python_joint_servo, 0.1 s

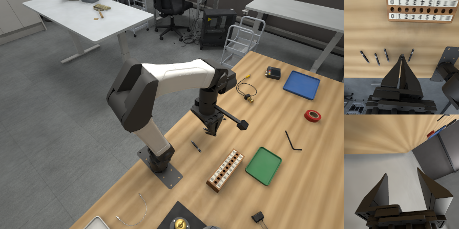R joints -15 -78 164 26 73 15, 272 -294 910, 93 5 -36, 8 93 35, 75. L joints 9 -16 123 70 86 91, 260 213 904, 4 -7 -100, -99 13 -5, 5. Camera -106 55 1441, 45 46 -76, 72 -70 0
right.servo_j([-0.264, -1.362, 2.862, 0.452, 1.275, 0.265])
right.gripper.move(0.075)
left.servo_j([0.157, -0.284, 2.149, 1.227, 1.505, 1.595])
left.gripper.move(0.005)

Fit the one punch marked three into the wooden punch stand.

left.servo_j([0.146, -0.308, 2.181, 1.202, 1.363, 1.605])
left.gripper.move(0.000)
